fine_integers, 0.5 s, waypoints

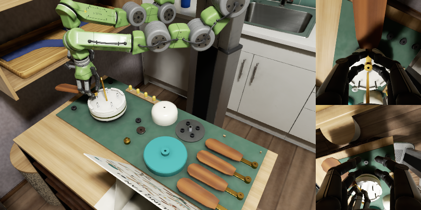R 555 -229 173, 0 0 -100, -100 -6 0, 31, tips 18 -23 147, 18 24 147, -18 23 146, -18 -24 147. L 601 -70 122, 0 -1 -100, -80 -60 1, 0, tips 18 7 146, 18 -9 146, -18 -16 146, -18 16 146. Base. Camera 812 760 786, -41 -59 -69, -81 59 -3
55525,-22916,17277,-22828,21533,-16,3145,1842,-2341,14656,1842,2404,14664,-1842,2328,14646,-1842,-2375,14699,60057,-6997,12161,28018,-13978,97,46,1841,725,14566,1842,-921,14604,-1842,-1570,14612,-1842,1648,14628,0,0,0

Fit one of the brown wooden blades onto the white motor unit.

55508,-22944,17259,-22842,21531,117,3131,1842,-2389,14631,1842,2412,14647,-1842,2331,14671,-1842,-2344,14656,60055,-6968,11242,27979,-14098,82,0,1843,-431,14016,1842,1013,13602,-1842,451,13742,-1842,-381,13755,8,-22,-7
